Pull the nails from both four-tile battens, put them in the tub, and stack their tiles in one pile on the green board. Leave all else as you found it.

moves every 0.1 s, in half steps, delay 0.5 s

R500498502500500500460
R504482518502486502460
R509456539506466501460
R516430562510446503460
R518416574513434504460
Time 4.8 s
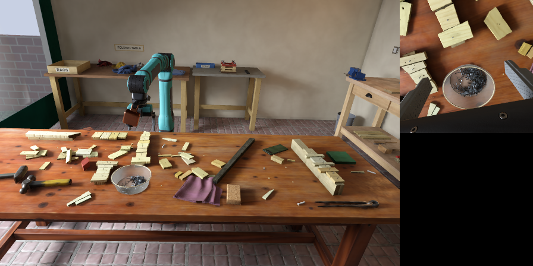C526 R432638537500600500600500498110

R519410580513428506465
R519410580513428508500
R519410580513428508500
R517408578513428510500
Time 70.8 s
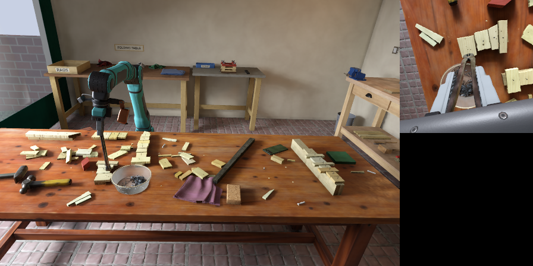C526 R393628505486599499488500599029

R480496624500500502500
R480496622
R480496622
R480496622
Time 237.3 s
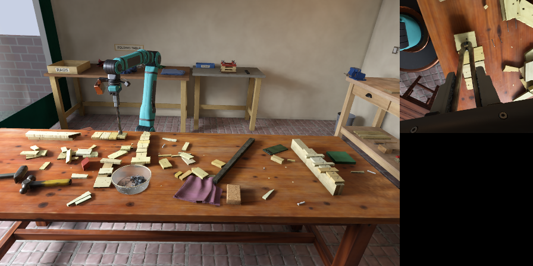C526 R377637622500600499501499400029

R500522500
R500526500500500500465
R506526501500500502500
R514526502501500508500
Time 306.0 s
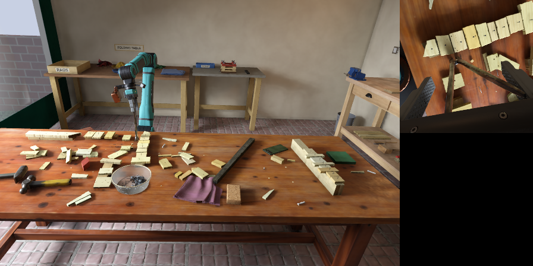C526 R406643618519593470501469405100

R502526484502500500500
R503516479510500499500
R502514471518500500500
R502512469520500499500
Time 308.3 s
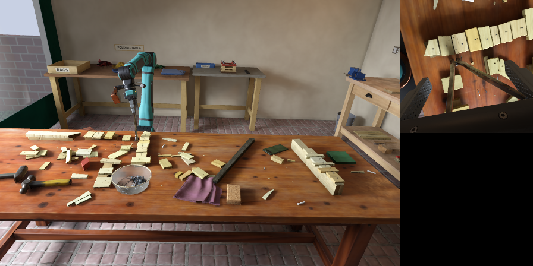C526 R407644616522595479512476404110

R501504508504482503460
R501504504502492500460
R500502502500498500460
R500502502500500500474
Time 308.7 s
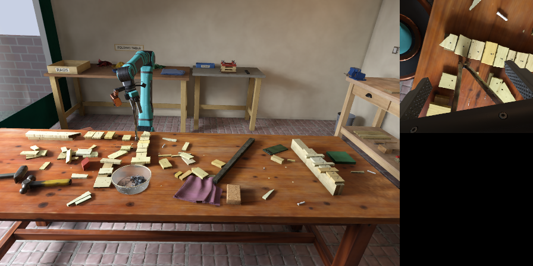C526 R409644619522598500557487419110

R500502502500500500500
R500502502500504500500
R498500498500524500500
R493498495498548500500
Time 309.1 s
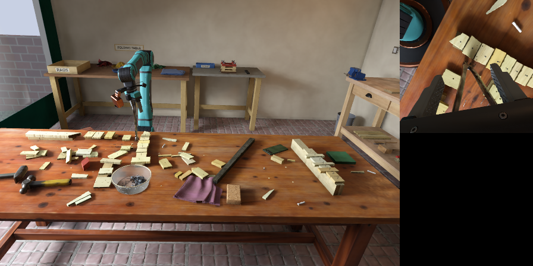C526 R409644621518598508570492429062

R491498493496574503500
R489496495495590505500
R492496499495598505500
R492496503495596505500
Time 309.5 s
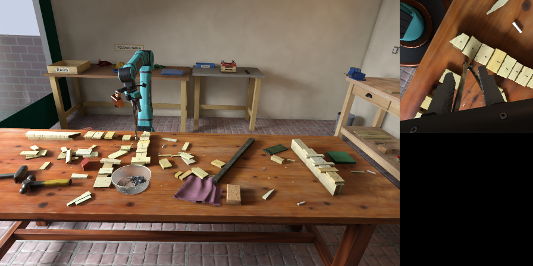C526 R409644621518598508570493429036

R495498509494572503500
R497498510496542501488
R499498510498518500500
hold
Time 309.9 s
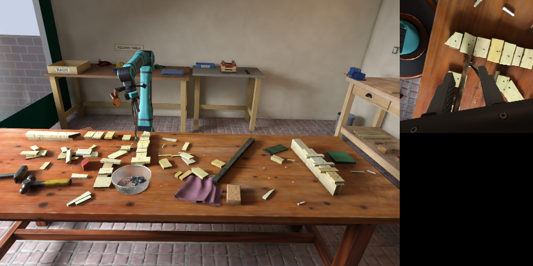C526 R408644620519598501545492411036

hold
R500500502500500500476
hold
hold
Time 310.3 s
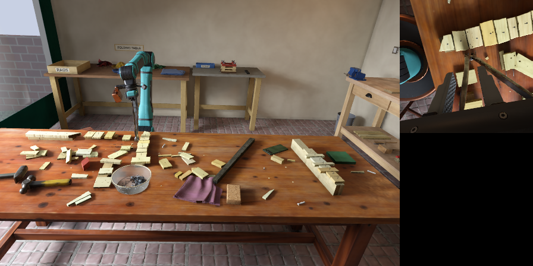C526 R407644620515598491504490401024

hold
hold
hold
R498456500
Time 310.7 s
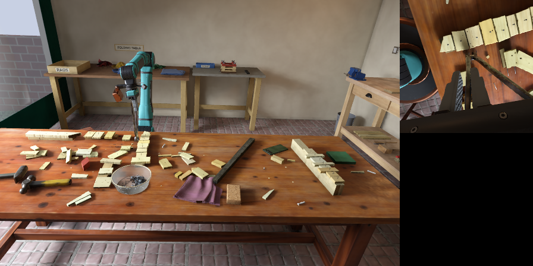C526 R407644621515598490501490401007

R494414501
R476390501
R452392506
R424418508
R403440511500498500500
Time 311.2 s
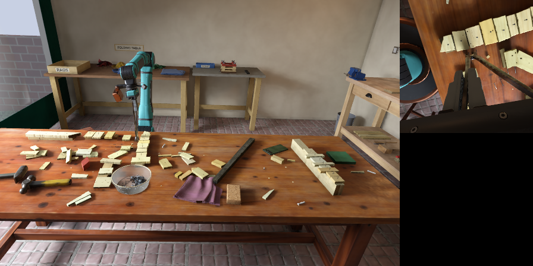C526 R407644621515598490501490400007

R383464512
R369480514
R357492515
R351496516
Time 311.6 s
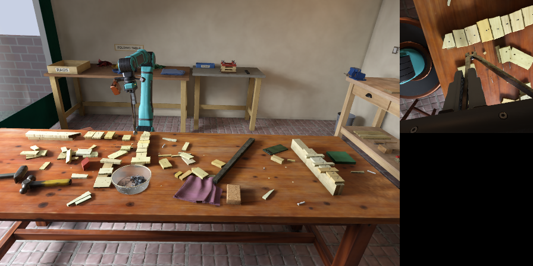C526 R404631621515598491501491400007

R349496514500498502500
R349494516
R355492516
R363490514
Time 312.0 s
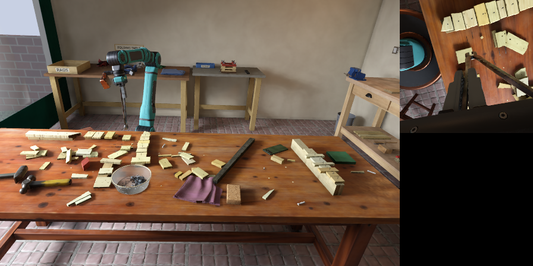C526 R385624623516598491502491400007

R383484514
R403482513
R429480510
R452484506
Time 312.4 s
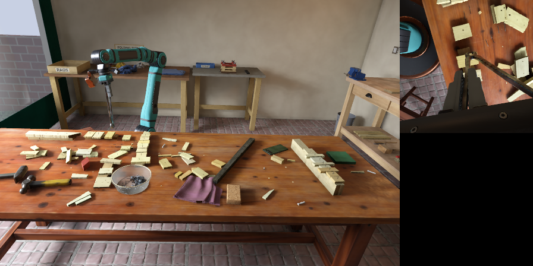C526 R365624624515598492503491400007

R472488504500498500500
hold
hold
hold
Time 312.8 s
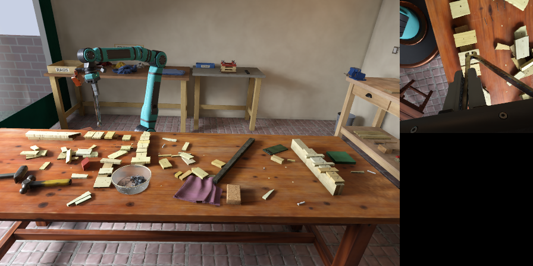C526 R344622626515598492503491400007

hold
R499522504498502502500
R495548507
R497568506
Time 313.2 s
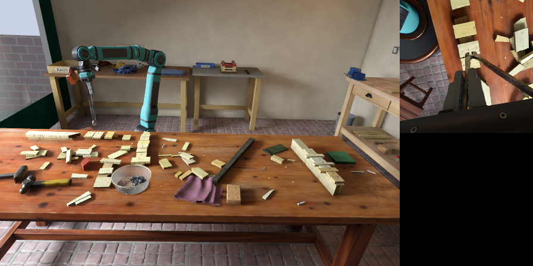C526 R339620627515599492504492400007

R499570504
R504560503
R508546503
R516528502
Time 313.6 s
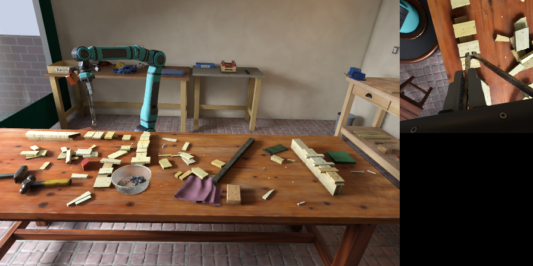C526 R339622627515599492503491400007

R520514501
R520506501
R519500504
hold
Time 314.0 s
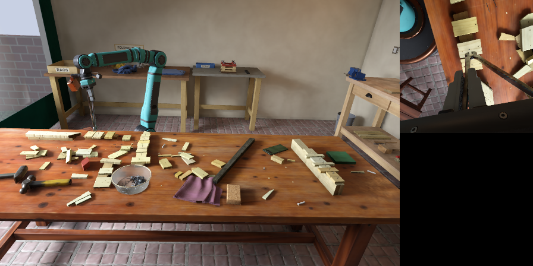C526 R339633627514599492503491400007

R506498503
R502504502
R500510502
R500510502
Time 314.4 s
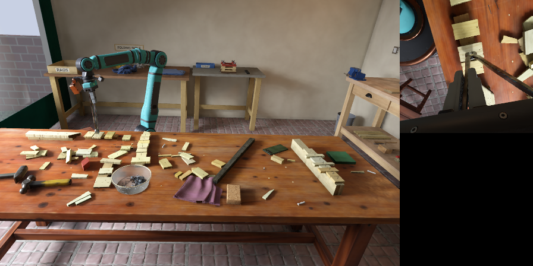C526 R342636627514599492503491400007

R500506502500500500517
hold
hold
hold
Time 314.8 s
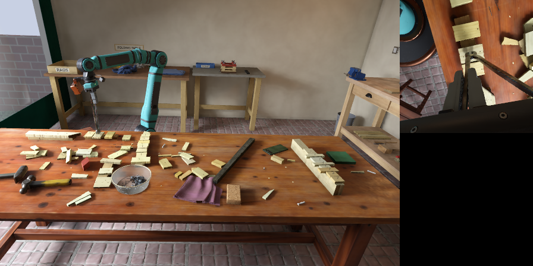C526 R343637627514599492503491400007

R502498502
R504488501
R510478503
R518472502
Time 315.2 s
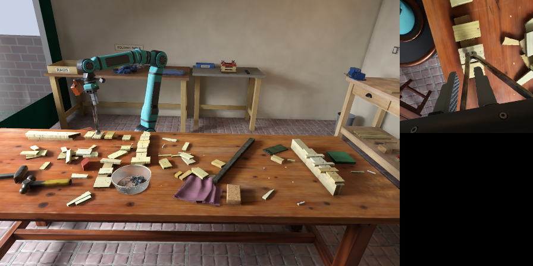C526 R343638627514599492503491400024

R529472502
R535478503
R536484501498500500500
R524490487491502505500
